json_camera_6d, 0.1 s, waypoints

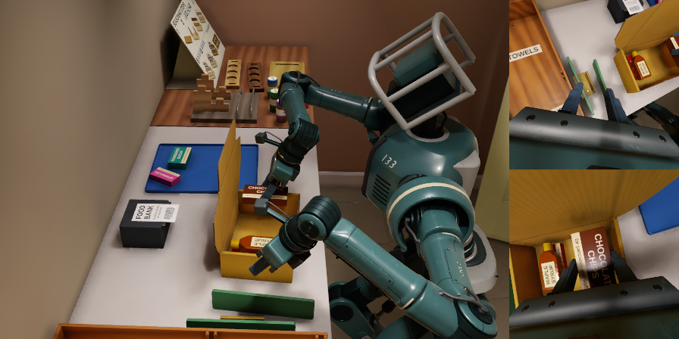R 27 61 1521, -45 72 53, 12 -54 83, 58. L 18 185 1142, -45 49 75, 62 -43 65, 41. Base. Camera 1005, -1 -84 -55
{"right": {"position": [0.027, 0.061, 1.521], "rotation": [-0.886, -0.435, -0.159, 0.115, -0.539, 0.834], "gripper": 0.058}, "left": {"position": [0.018, 0.185, 1.142], "rotation": [-0.644, -0.757, 0.109, 0.621, -0.435, 0.652], "gripper": 0.041}, "base": [0.000, 0.000, 0.000]}

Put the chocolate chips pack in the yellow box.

{"right": {"position": [0.024, 0.074, 1.500], "rotation": [-0.885, -0.439, -0.153, 0.124, -0.539, 0.833], "gripper": 0.055}, "left": {"position": [0.019, 0.185, 1.143], "rotation": [-0.644, -0.758, 0.108, 0.622, -0.435, 0.651], "gripper": 0.041}, "base": [0.000, -0.001, 0.000]}
